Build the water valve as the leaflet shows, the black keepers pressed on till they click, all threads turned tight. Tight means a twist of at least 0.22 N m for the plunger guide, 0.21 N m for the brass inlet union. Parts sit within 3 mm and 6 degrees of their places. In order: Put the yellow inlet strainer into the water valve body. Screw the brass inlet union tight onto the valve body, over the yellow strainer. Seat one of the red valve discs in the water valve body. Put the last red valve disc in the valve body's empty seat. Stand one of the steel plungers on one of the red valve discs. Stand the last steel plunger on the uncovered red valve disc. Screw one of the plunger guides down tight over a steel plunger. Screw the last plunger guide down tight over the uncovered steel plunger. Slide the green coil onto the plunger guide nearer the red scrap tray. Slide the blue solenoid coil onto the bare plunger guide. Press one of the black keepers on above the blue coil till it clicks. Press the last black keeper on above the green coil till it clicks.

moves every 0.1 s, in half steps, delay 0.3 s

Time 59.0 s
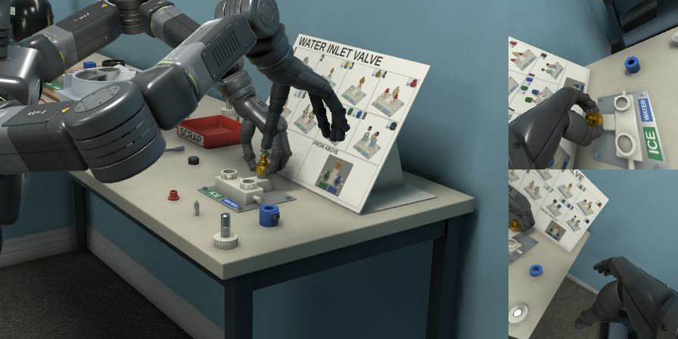C518 R520585570500600500585500552096t515488623i521606624m504606625r487607622l472604602e460562493 L507622647499600501416499553024t517472624i524434625m505433625r490458557l478459552e435555717

L504498508500598502500
L504498506500608502500
L504496504498598502500t497473490r499499500
L504496502498578502500
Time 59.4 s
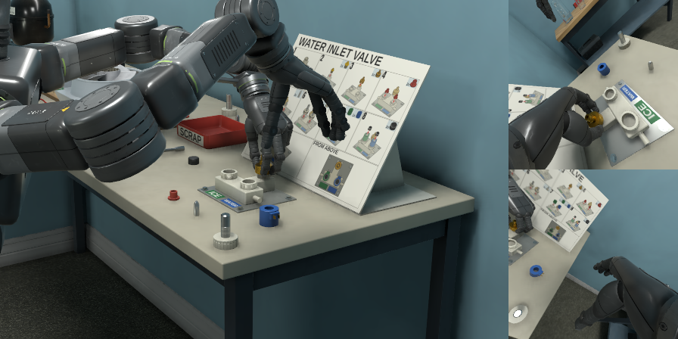C518 R520585570500600500585500552096t515488623i521606624m504606625r487607622l472604602e461562493 L507622647500600500458500591024t517472624i524434625m505433625r490458556l478458551e439574718

L504496502498554502500e539498449
L502496502500540500500
L502496502500532500500
L502496500500526502500t496473490e519492470
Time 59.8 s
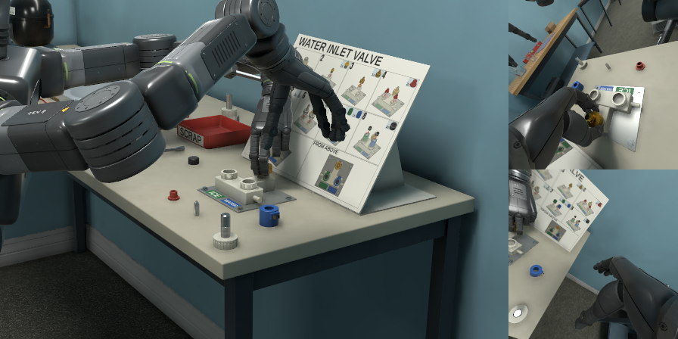C518 R520585570500600500585500552096t515488623i521606624m504606625r487607622l472604602e461562493 L508622648500600500519500598024t517472624i524434625m505433625r490457556l478458551e450580707

L502496500500524502500
L502496500500524500500
L502496500500524500500
L502496500500522500500
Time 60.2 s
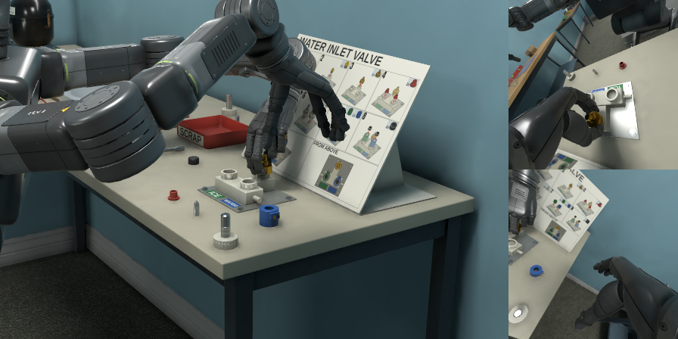C518 R520585570500600500585500552096t515488623i521606624m504606625r487607622l472604602e461562493 L508623648500600500549500587024t517472624i524434625m505433625r489457556l478458551e455579700

L502496500500522502500
L502496500500524502500t495473490
L502496500500524500500
L502496500500524500500e513490470
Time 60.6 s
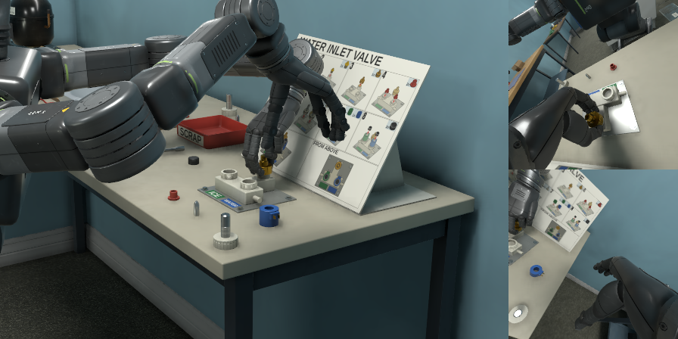C518 R520585570500600500585500552096t515488623i521606624m504606625r487607622l472604602e461562493 L508622648500600500563500577024t517472624i524434625m505433625r489457556l478458551e457579696

L500496500500524500500
L500496500500524500500
L500498500500524502500
L500496500500524502500
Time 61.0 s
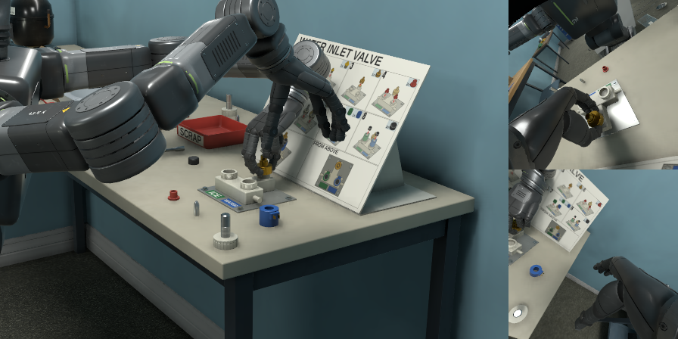C518 R520585570500600500585500552096t515488623i521606624m504606625r487607622l472604602e461562493 L508622648500600500576500565024t515472624i524433625m505433625r489457556l478458551e460578690

L498498500500524500500t496474490i498518494m501516494
L498498502500524500500
L498496502500524502500e507482472
L498498502502524502500e507472470
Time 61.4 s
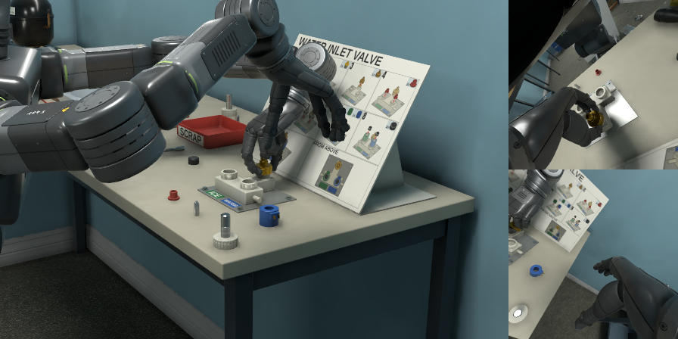C518 R520585570500600500585500552096t515488623i521606624m504606625r487607622l472604602e461562493 L508622648500600500585500553024t515472624i524432625m505433625r489457556l478458551e462577685

L498498502502518500500
L498496504500508500500
hold
hold
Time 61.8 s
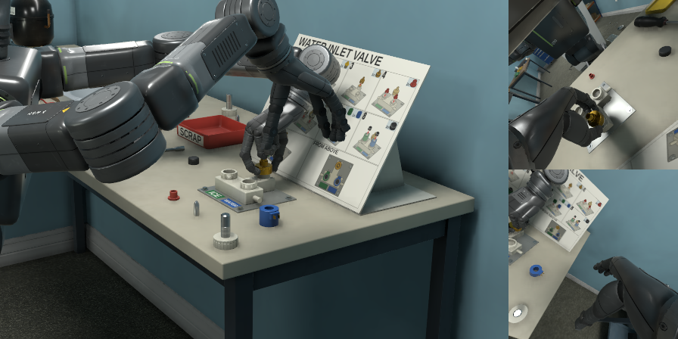C518 R520585570500600500585500552096t515488623i521606624m504606625r487607622l472604602e461562493 L508622647500600500592500538024t515472624i524432625m506433625r489457556l478458551e463574681

L498498506500508502500t502475491i498519494m500514494e502486484
L498498506500516502500e503478476
L498496506502520500500e505478474
L498498508502522500500e501480476
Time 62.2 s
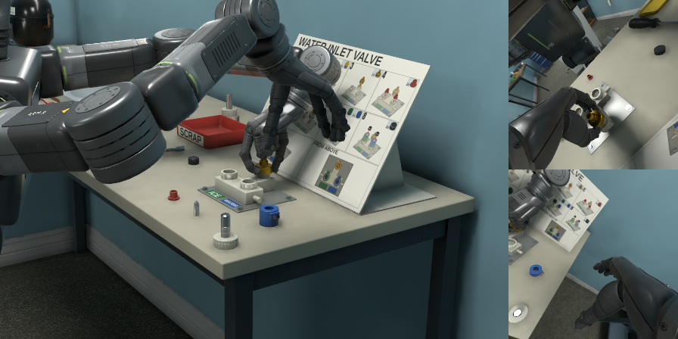C518 R520585570500600500585500552096t515488623i521606624m504606625r487607622l472604602e461562493 L508622647500600500594500533023t510471623i524432625m506434625r489457556l478458551e463574680

L498498508502522500500t502474491e501482476
L498496510502520500500e503482476
L498496512502520500500t507476492i497520494m499511496e504484478
L498496512502518500500e504484478
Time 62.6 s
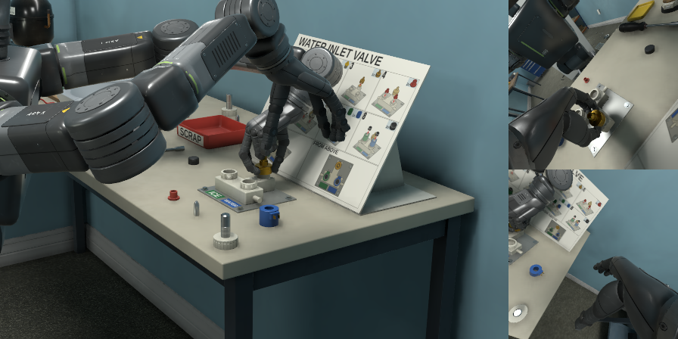C518 R520585570500600500585500552096t515488623i521606624m504606625r487607622l472604602e461562493 L508622646500600499598500522023t512472623i525432626m507435625r489457556l478458551e464569676

L498496512502512500500
hold
Lt506475491i496521493
hold
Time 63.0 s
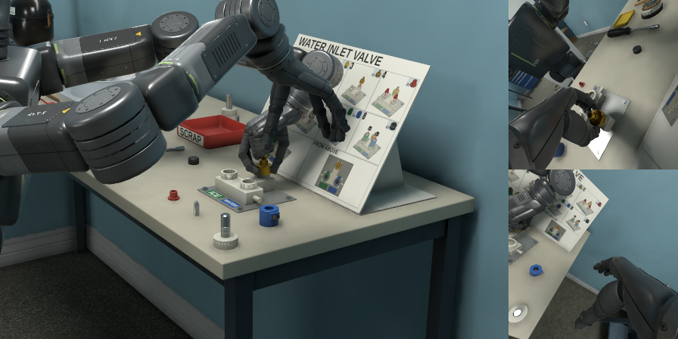C518 R520585570500600500585500552096t515488623i521606624m504606625r487607622l472604602e461562493 L508622646500600500600500506021t511470623i525432626m506437625r489457556l478458551e464565672

Lt505481494i497516495m500507497
Lt501493499i500506499m500503499
Lt500501500i501500500m500499500
Lt500501500i501499500
Lt500501500i501498500m501498500
L498498510t500502500i500498500m501498500
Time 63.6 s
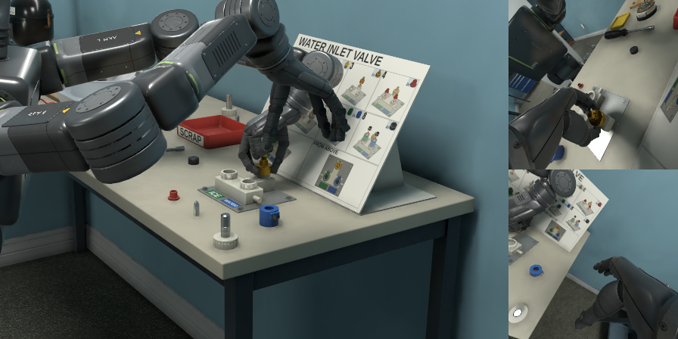C518 R520585570500600500585500552096t515488623i521606624m504606625r487607622l472604602e461562493 L508622646500600500600500503022t511471623i524431626m505437625r489457556l478458551e464565672

Lt501506500i500495500m501494500r500501501l500501501
L498498506500498502500t503509500m501492499r500500503
Lt504507501i499498500m501492499r500501504l501502505
Li499500499m501494499r501503505l501501504
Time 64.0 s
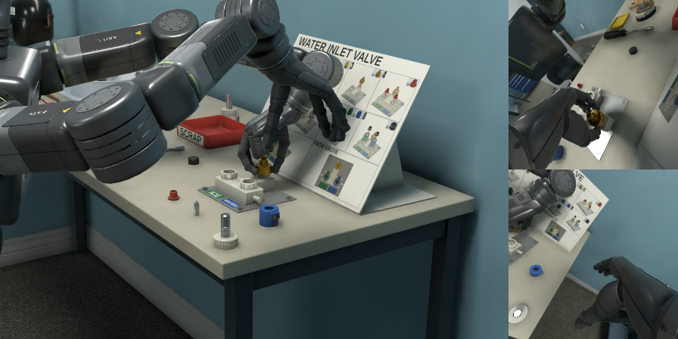C518 R520585570500600500585500552096t515488623i521606624m504606625r487607622l472604602e461562493 L508622647500600500600500503028t510473624i525429626m505433626r489457556l478458551e464565672

Lt502500500m500499500r500502506l501502504
Ll501500504
Lm500502501r500499503l500500504
Lr500500502
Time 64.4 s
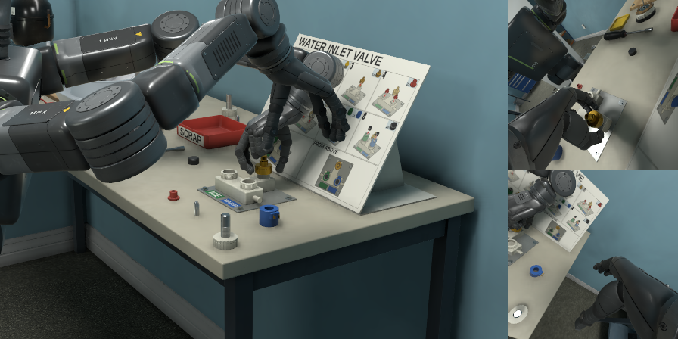C518 R520585570500600500585500552096t515488623i521606624m504606625r487607622l472604602e461562493 L509623648499600500600501504042t514482624i524425626m506424625r490459560l478461555e464565672

hold
hold
L496498502l501500500
hold
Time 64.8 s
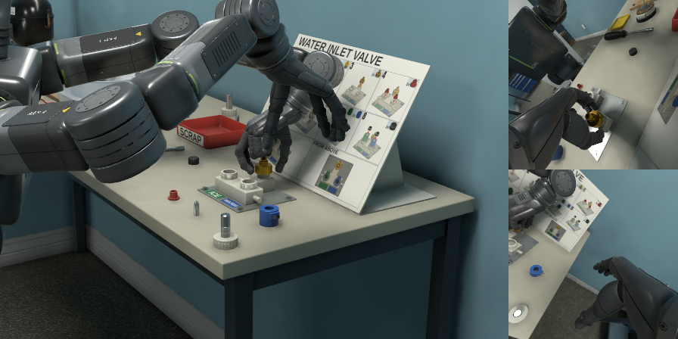C518 R520585570500600500585500552096t515488623i521606624m504606625r487607622l472604602e460562493 L509622647499600500600501504040t515480624i524425625m506425626r490460565l478461559e464565672

L498498502500498500500
L498498502500486500500t500501501
L498498502500468500500
L496498502500454498500
L496498502500442498500
L496496502500438500500
